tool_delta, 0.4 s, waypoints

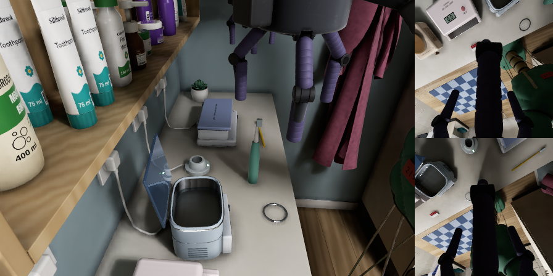R 105 182 684, 0 100 0, 8 0 100, 99. L 84 146 276, 0 100 0, 11 0 99, 102. Camera 587, -1 55 84, 100 2 0

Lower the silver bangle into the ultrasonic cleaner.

R472443599500500462497 L500500499500500500500
